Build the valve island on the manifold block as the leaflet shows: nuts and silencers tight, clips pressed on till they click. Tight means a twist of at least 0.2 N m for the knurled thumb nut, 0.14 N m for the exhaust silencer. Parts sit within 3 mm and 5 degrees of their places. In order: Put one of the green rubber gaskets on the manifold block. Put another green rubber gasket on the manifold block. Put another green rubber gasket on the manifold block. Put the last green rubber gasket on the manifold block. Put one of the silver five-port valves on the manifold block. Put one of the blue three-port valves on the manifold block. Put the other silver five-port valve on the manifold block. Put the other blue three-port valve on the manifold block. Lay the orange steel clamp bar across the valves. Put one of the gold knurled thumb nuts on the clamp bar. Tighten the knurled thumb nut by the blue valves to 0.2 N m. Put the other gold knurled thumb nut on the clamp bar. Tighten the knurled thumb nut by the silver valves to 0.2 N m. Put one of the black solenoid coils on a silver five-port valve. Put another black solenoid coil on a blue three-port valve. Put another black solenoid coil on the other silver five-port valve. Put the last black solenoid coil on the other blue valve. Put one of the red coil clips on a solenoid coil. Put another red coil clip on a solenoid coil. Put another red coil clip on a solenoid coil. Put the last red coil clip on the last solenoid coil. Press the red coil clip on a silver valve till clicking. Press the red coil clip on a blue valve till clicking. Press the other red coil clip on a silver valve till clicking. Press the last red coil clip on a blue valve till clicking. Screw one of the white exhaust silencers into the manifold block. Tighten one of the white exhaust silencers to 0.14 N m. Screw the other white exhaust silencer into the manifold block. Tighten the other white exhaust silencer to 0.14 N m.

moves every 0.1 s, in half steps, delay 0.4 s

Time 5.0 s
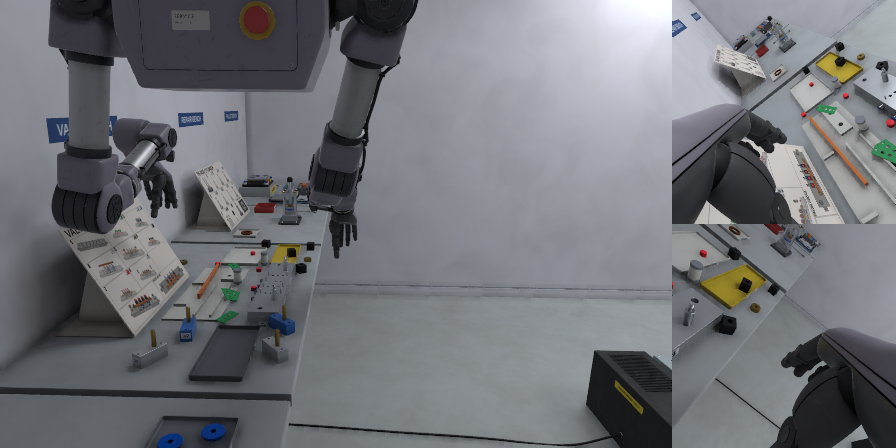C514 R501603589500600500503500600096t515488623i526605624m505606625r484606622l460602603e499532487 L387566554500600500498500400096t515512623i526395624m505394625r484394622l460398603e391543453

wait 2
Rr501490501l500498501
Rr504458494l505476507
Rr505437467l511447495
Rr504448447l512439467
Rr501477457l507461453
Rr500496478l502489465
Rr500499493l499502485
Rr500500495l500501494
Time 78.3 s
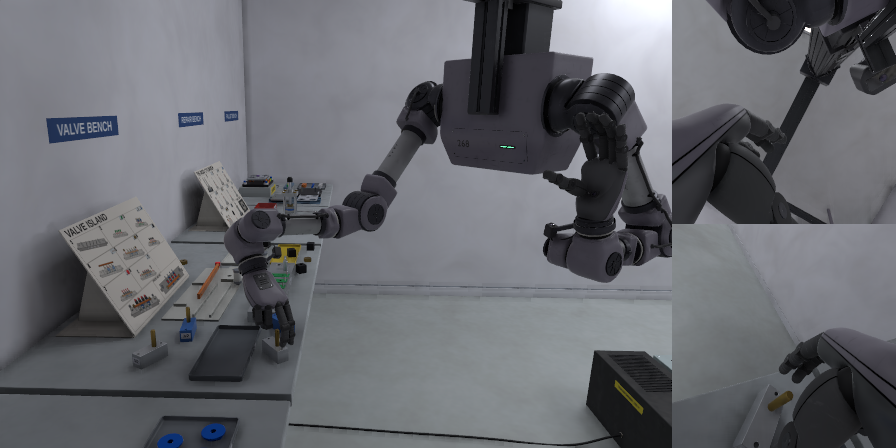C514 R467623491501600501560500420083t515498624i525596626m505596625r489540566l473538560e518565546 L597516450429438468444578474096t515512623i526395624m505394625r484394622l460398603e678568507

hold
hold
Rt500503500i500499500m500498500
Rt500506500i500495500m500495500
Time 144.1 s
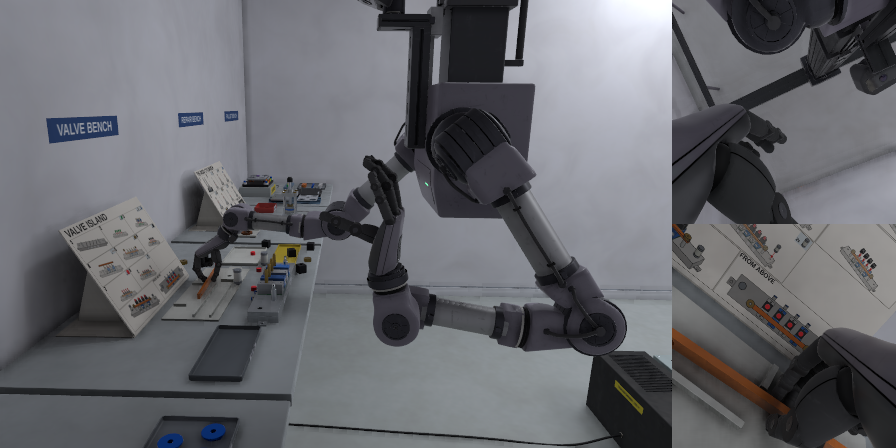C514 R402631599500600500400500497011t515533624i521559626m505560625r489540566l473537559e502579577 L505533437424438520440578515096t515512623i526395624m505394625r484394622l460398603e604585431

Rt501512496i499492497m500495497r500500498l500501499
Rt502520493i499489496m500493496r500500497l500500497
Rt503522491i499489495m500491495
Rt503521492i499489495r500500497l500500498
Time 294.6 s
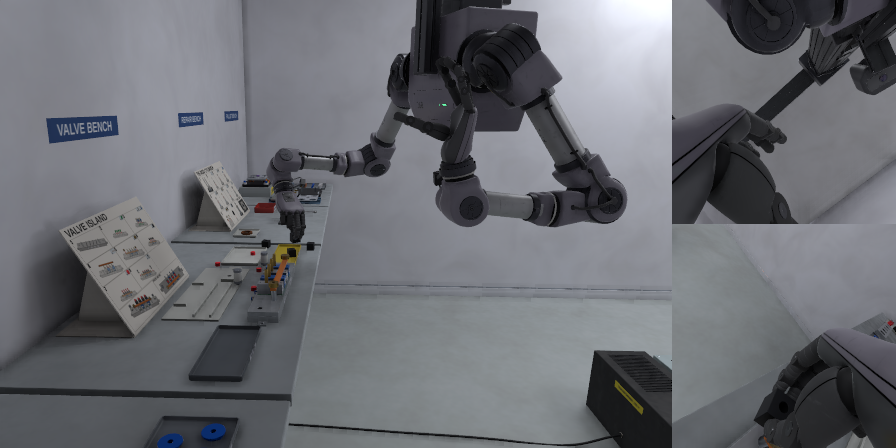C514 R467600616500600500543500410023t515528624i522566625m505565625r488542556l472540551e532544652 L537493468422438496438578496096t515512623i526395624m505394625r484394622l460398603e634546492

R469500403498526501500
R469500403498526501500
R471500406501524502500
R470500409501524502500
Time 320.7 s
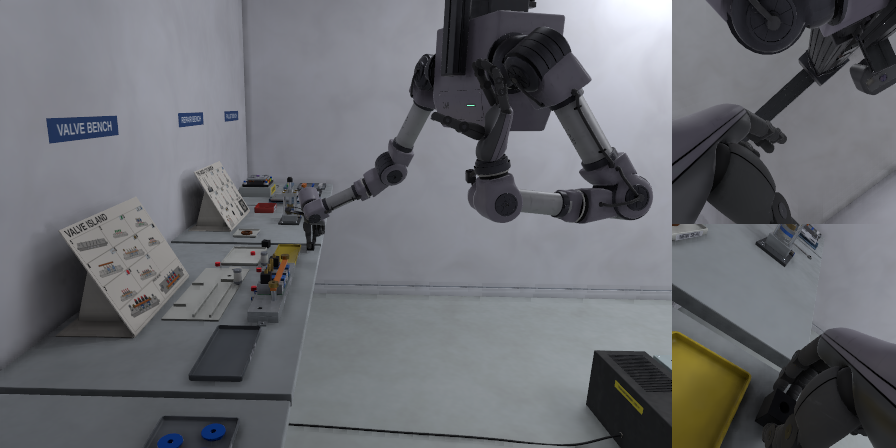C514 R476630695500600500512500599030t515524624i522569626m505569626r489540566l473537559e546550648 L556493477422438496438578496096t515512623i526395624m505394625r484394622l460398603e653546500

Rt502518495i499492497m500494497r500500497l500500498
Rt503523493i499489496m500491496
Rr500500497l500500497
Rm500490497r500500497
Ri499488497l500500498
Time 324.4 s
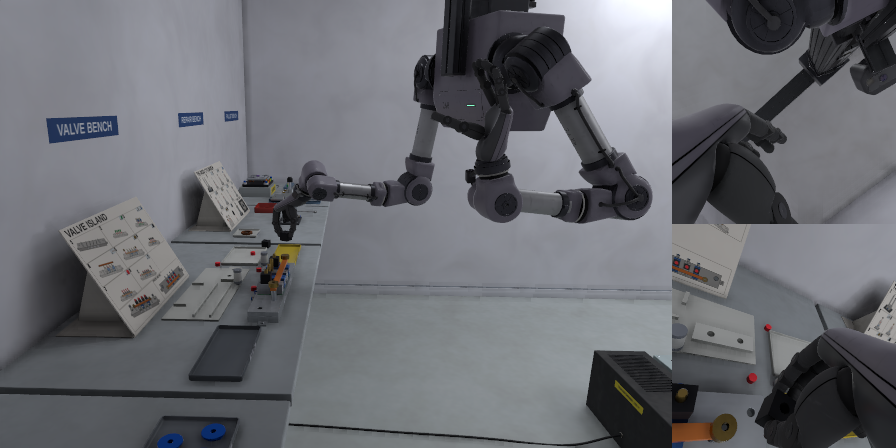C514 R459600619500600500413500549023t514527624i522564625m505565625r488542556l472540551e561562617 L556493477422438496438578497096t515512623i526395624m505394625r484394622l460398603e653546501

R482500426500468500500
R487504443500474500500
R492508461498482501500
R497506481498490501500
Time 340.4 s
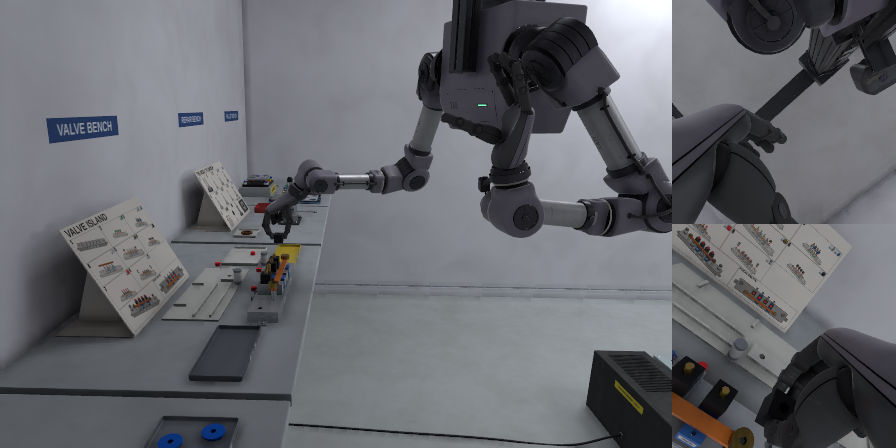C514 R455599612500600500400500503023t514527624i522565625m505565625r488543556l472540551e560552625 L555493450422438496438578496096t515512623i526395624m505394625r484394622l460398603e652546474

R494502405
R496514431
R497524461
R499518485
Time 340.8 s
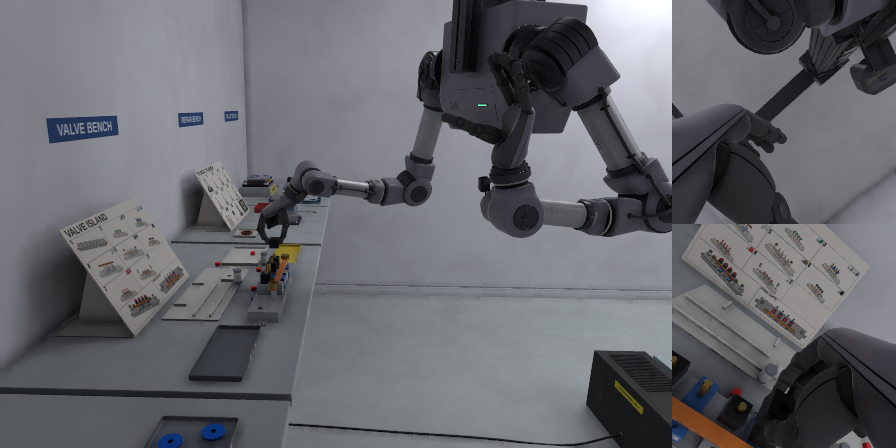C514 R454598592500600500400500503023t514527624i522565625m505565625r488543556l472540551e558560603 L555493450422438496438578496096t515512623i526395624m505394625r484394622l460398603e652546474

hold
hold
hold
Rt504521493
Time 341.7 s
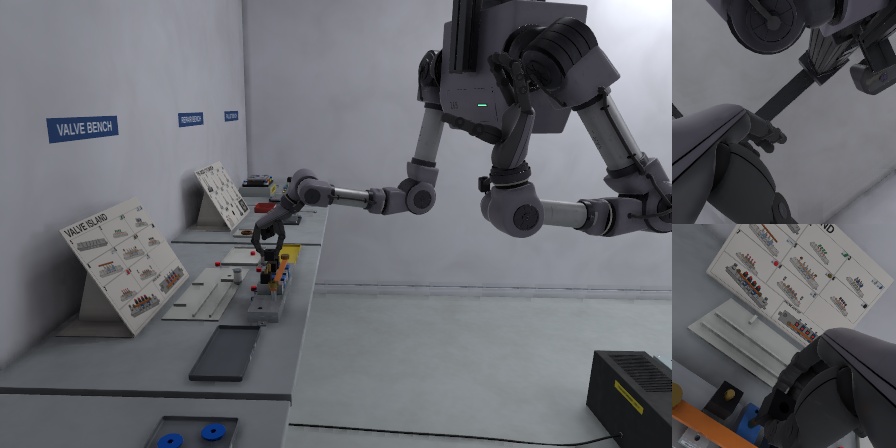C514 R453602576500600500400500503023t515527624i522565625m505565625r488543556l472540551e557562585 L555493450422438496438578496096t515512623i526395624m505394625r484394622l460398603e652546474

R499508498498498501500
R497514499496494502500
R500516500
R500512500
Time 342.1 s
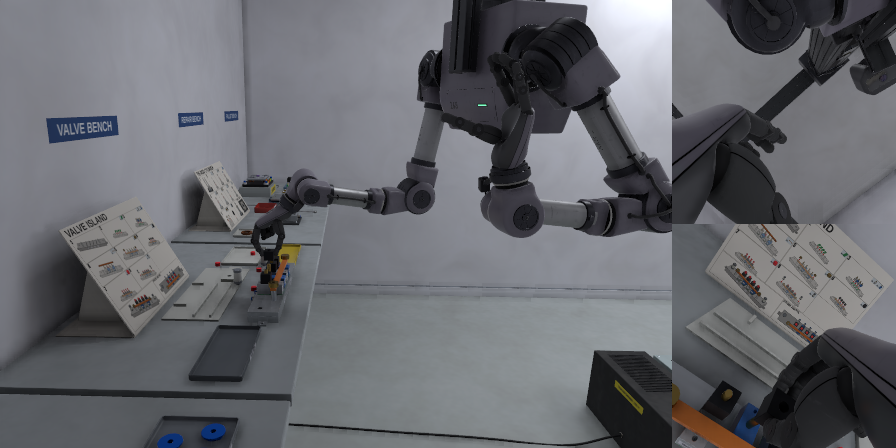C514 R452602576500600500400500503023t516528624i522565625m505565625r488543556l472540551e557562585 L555493450422438496438578496096t515512623i526395624m505394625r484394622l460398603e652546474

R499510498
R499508498
R500504500
hold
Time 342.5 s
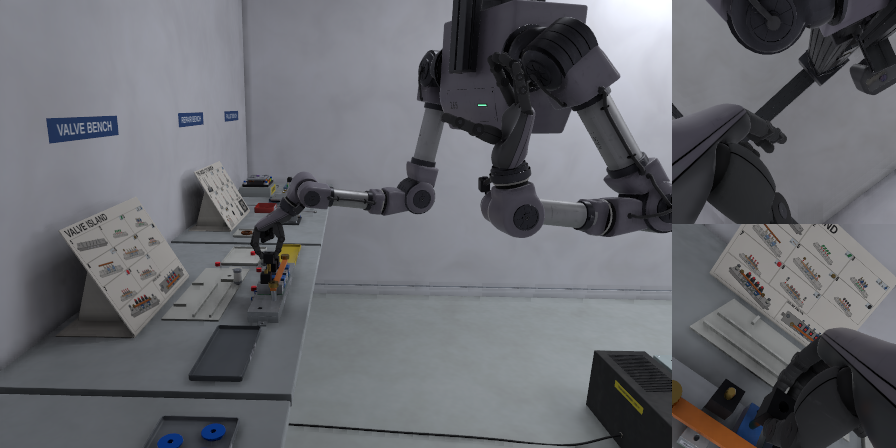C514 R452604576499600499400499500023t516528624i522565625m505565625r488543556l472540551e557562587 L555493450422438496438578496096t515512623i526395624m505394625r484394622l460398603e652546474

Rt501521493
R500500500
R500502500
R500512500
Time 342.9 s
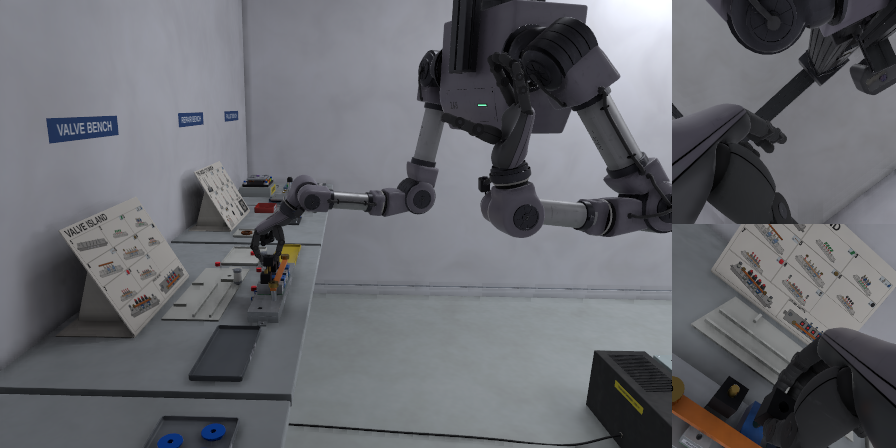C514 R452606576499600499400499500023t516528624i522565625m505565625r488543556l472540551e557562586 L555493450422438496438578496096t515512623i526395624m505394625r484394622l460398603e652546474

R500524500
R500530500
R500530500
R500524500
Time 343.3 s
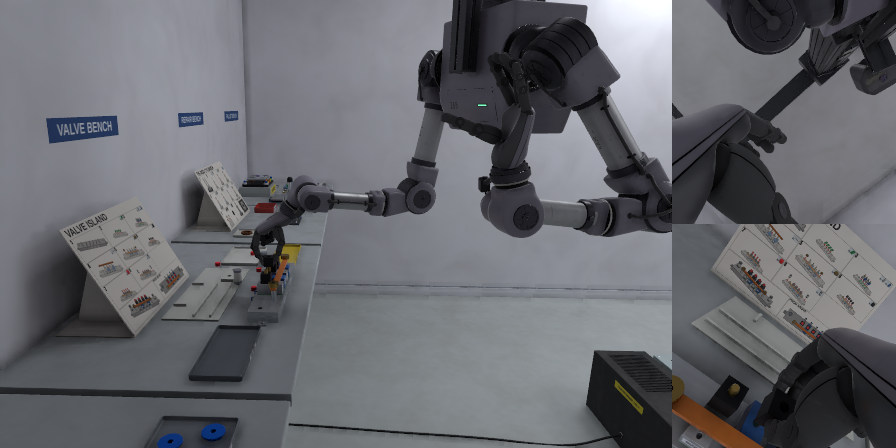C514 R452607576499600499400499500023t515528624i522565625m505565625r488543556l472540551e557562586 L555493450422438496438578496096t515512623i526395624m505394625r484394622l460398603e652546474

R500518500
R500510500
hold
hold
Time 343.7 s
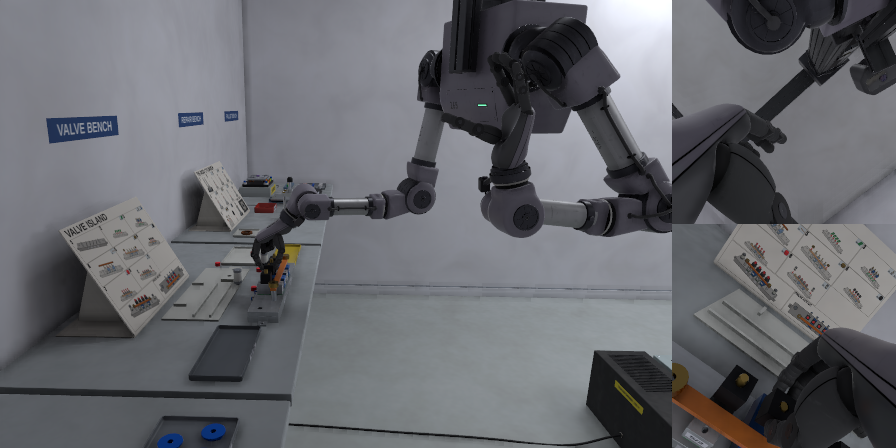C514 R452613576499600499400499500023t515528624i522565625m505565625r488543556l472540551e557562586 L555493450422438496438578496096t515512623i526395624m505394625r484394622l460398603e652546474

Rt502516496i499491498m500493498
Rt501505499i500497499m500497499
Rt500499500i500501500m500501500
hold
Ri500501500m500501500
Rt500499500i500501500m500501500
Rt500497500i500503500m500503500
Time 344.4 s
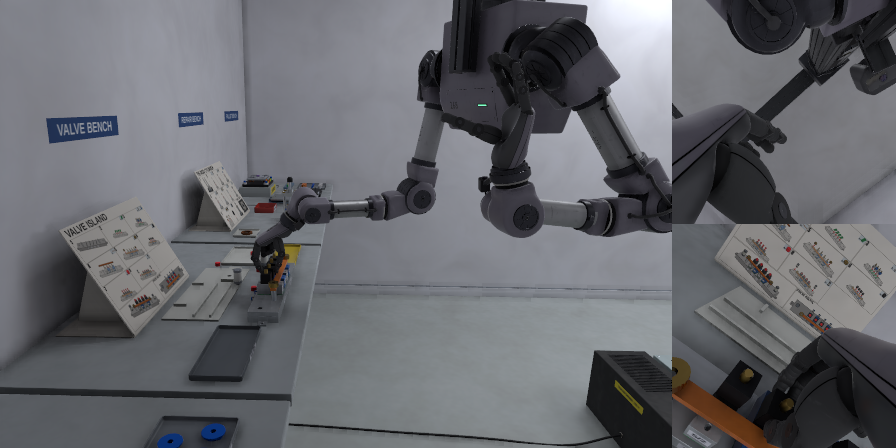C514 R452615576499600499400499500025t515526624i522566626m505566626r488543556l472540551e557562586 L555493450422438496438578496096t515512623i526395624m505394625r484394622l460398603e652546474

Rt500494500i501505500m500506500r500499503l500499502
Rt500496500m500505500r500498506l501498505
Rt500498500r500497507l501497506
R500496500r500499505l500498505
R500474500r500500504l500499504
R500452500500498500500m500499500r500500503
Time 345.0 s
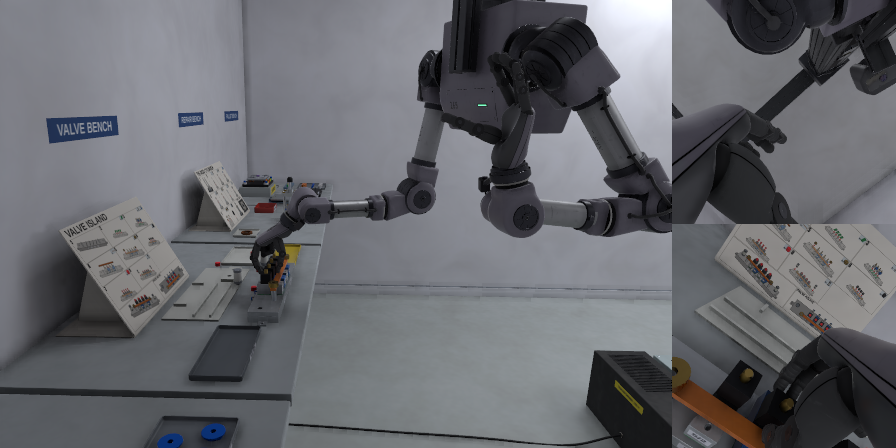C514 R452615576499600499400499500034t515522624i523571626m505571626r488542558l472540552e557562586 L555493450422438496438578496096t515512623i526395624m505394625r484394622l460398603e652546474

R507448501500490500500
R518458499499480498500
R526472502499470498500
R529490502500466500500
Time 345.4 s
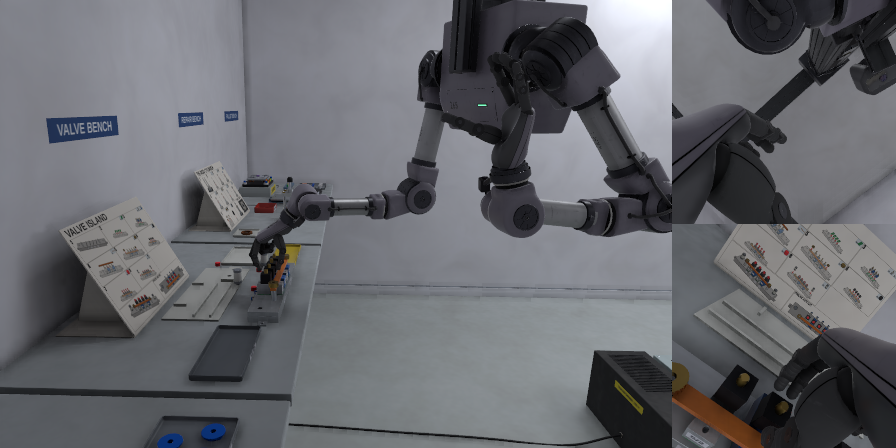C514 R452611576499600499400499500037t515521624i523572626m505573626r489540565l473537558e557562586 L555493450422438496438578496096t515512623i526395624m505394625r484394622l460398603e652546474

R530496501500464500500
R530498501499464498500
R529496502499464498500
R529496502500466500500
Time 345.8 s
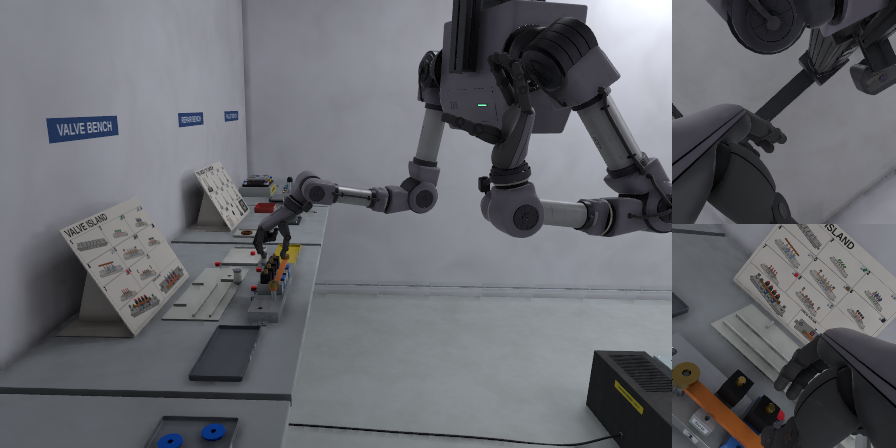C514 R456603576499600499402499482036t515521624i523572626m505572626r489540566l473537559e559562591 L555493450422438496438578496096t515512623i526395624m505394625r484394622l460398603e652546474

R530498501500464500500
R530498501500464500500
R530496501499464498500
R530496501499464498500
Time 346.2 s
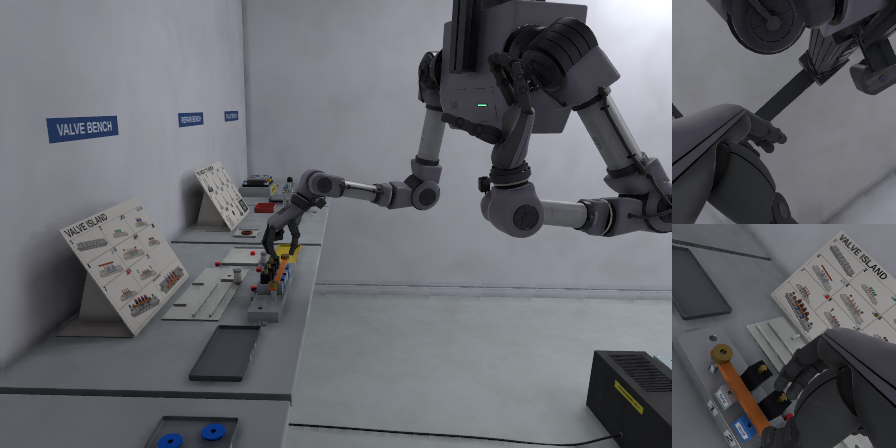C514 R463602577500600499410499457036t515521624i523572626m505572626r489540566l473537559e563561600 L555493450422438496438578496096t515512623i526395624m505394625r484394622l460398603e652546474

R530496501500464500500
R531496503500464500500
R529496502499466498500
R529496502499464498500
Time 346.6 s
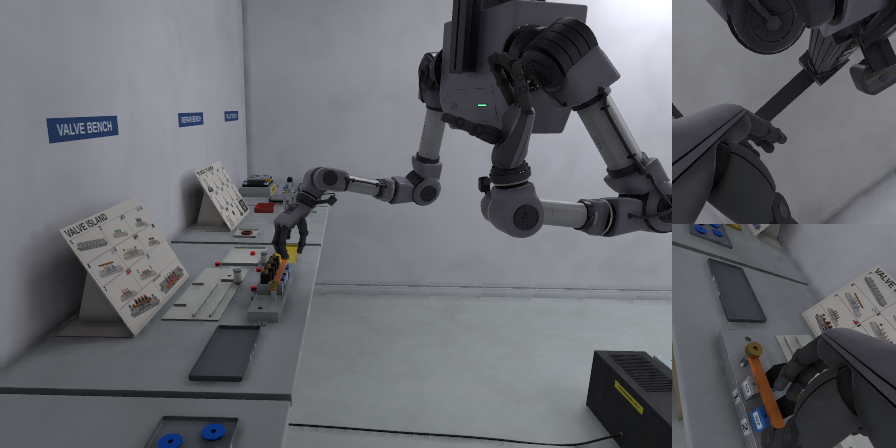C514 R470601577500600499425500434036t515521624i523572626m505572626r489540566l473537559e565559608 L555493450422438496438578496096t515512623i526395624m505394625r484394622l460398603e652546474

R530498501499464498500
R530498501500466500500
R525496500500470500500
R519498501499478498500
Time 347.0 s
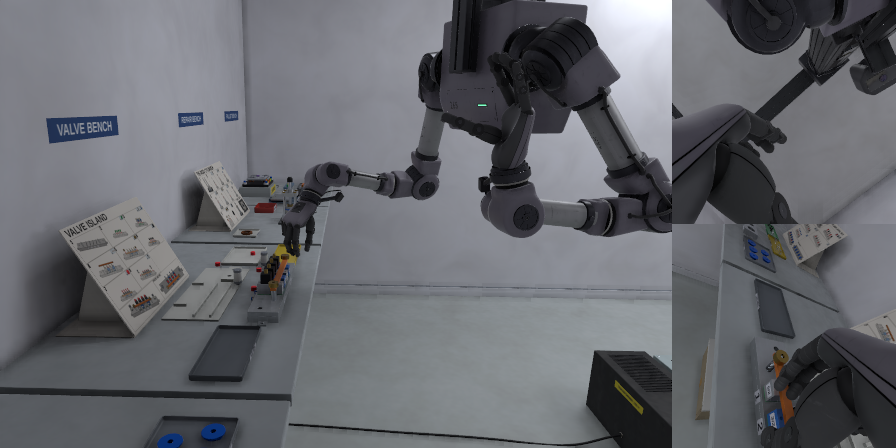C514 R476600577500600500446500416036t515521624i523572626m505572626r489540566l473537559e566556617 L555493450422438496438578496096t515512623i526395624m505394625r484394622l460398603e652546474

R510500501499488498500
R503500501
R499500498500500500500
hold
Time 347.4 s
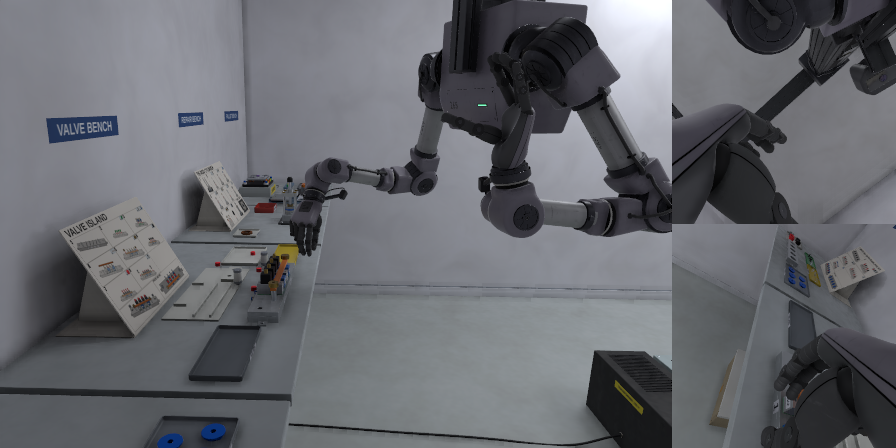C514 R482600577500600500468500405036t515521624i523572626m505572626r489540566l473537559e565554622 L555493450422438496438578496096t515512623i526395624m505394625r484394622l460398603e652546474

R500500500
B501499500
B507496500
B519490500
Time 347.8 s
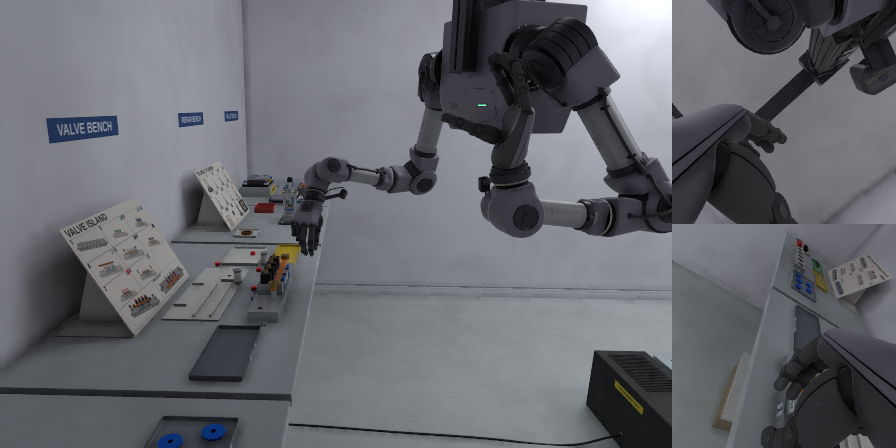C514 R483600578500600500471500404036t515521624i523572626m505572626r489540566l473537559e565553623 L555493450422438496438578496096t515512623i526395624m505394625r484394622l460398603e652546474

B532483500
B542477500
B548474500
B550473500
B549474501
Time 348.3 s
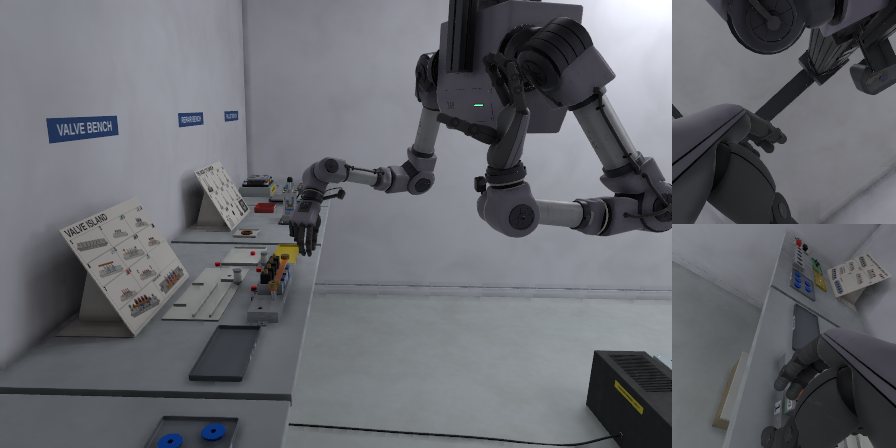C514 R480600578500600500471500404036t515521624i523572626m505572626r489540566l473537559e561553624 L551493451422438496438579496096t515512623i526395624m505394625r484394622l460398603e648546475

B544476501
B534482500
B521488500
B509495500
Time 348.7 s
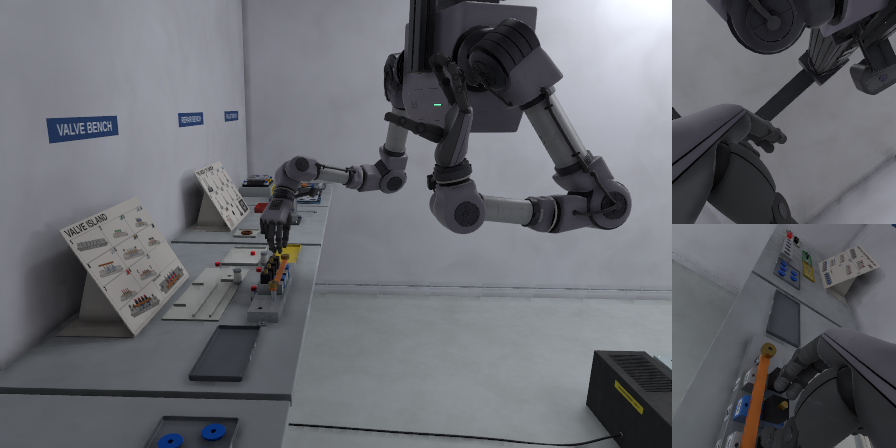C514 R457600583500600500471500404036t515521624i523572626m505572626r489540566l473537559e539553629 L529493456422438496438578496096t515512623i526395624m505394625r484394622l460398603e626546480

hold
hold
hold
hold
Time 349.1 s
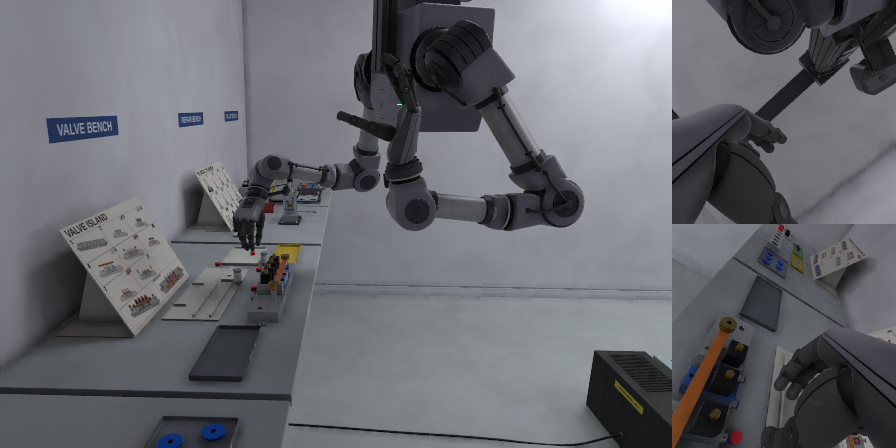C514 R439600587500600500471500404036t515521624i523572626m505572626r489540566l473537559e521553633 L511493460422438496438578496096t515512623i526395624m505394625r484394622l460398603e608546484

hold
hold
R500526500t500503501i500496500m500496500
R499554503t500504501
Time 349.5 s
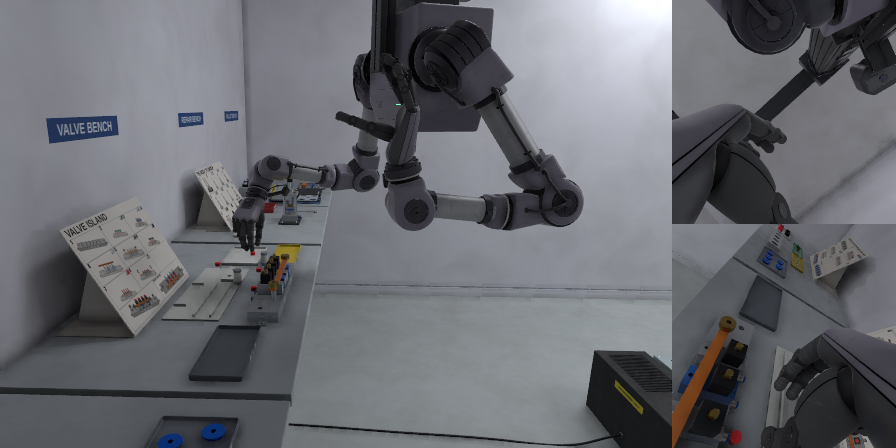C514 R439600587500600500471500404036t515521624i523572626m505572626r489540566l473537559e521553633 L511493460422438496438578496096t515512623i526395624m505394625r484394622l460398603e608546484

R501570502t500501500i500499500m500499500
R499574503t501507498i500496499m500496498r500500499
R499574503t500502500i500499500m500499500r500500501
R499572503t500501500m500499500r500500501
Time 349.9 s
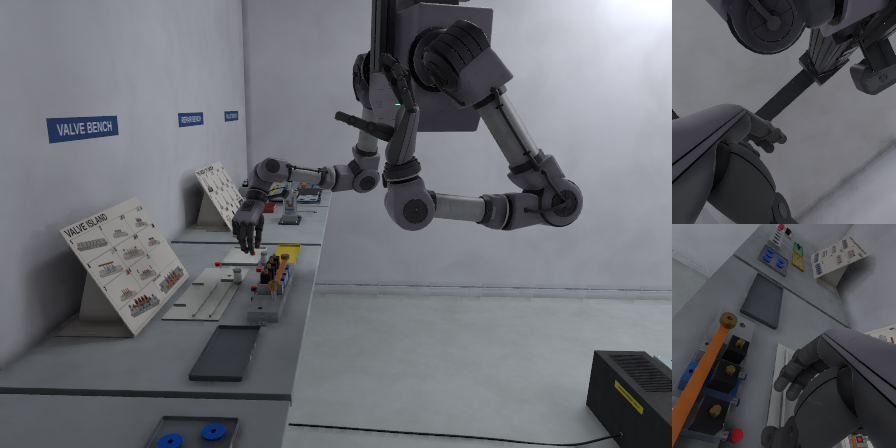C514 R439604587500600500471500404033t515522625i523570626m505570626r489540566l473537559e521554632 L511493460422438496438578496096t515512623i526395624m505394625r484394622l460398603e608546484

R500568500
R500556500
R500542500r500500499
R501528502
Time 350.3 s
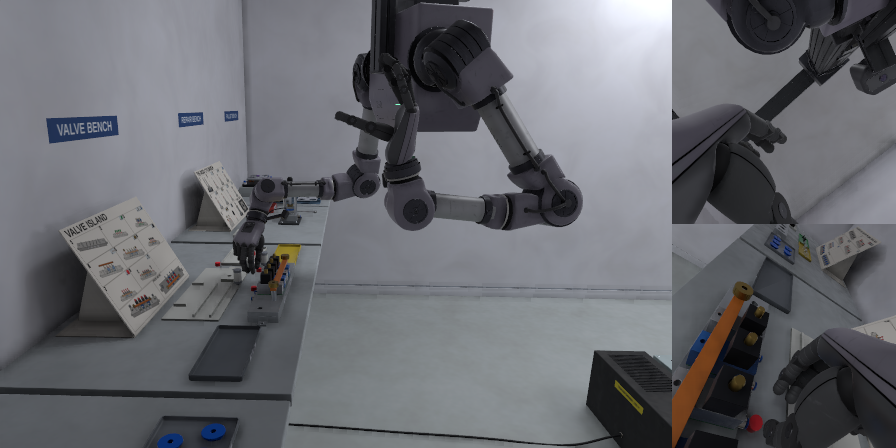C514 R439620588501600500471500404026t515527624i522567625m505567625r489540566l473537559e521557625 L511493460422438496438578496096t515512623i526395624m505394625r484394622l460398603e608546484

R500512500
hold
R500500500
hold
